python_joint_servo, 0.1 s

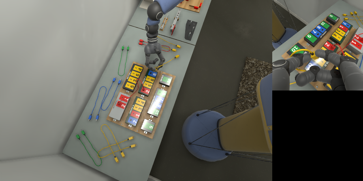R joints 78 67 -101 101 -53 25 108, 653 -356 1023, -9 61 -79, 96 26 9, 0, tips 0 -27 173, 15 2 169, -15 -26 118. Torso joints 940. Base. Camera 703 134 2005, 6 -32 -95, -100 -4 -5
arm.servo_j([1.353, 1.169, -1.760, 1.758, -0.918, 0.439, 1.890])
arm.gripper.move(0.000)
arm.move_thumb(0.000, -0.027, 0.173)
arm.move_index(0.015, 0.002, 0.169)
arm.move_middle(-0.015, -0.026, 0.118)
torso.move(0.940)
base.move(0.000, 0.000, 0.000)

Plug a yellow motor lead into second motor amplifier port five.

arm.servo_j([1.283, 1.181, -1.700, 1.776, -0.832, 0.392, 2.177])
arm.move_thumb(0.000, -0.015, 0.168)
arm.move_index(0.015, -0.016, 0.157)
arm.move_middle(-0.015, -0.025, 0.118)
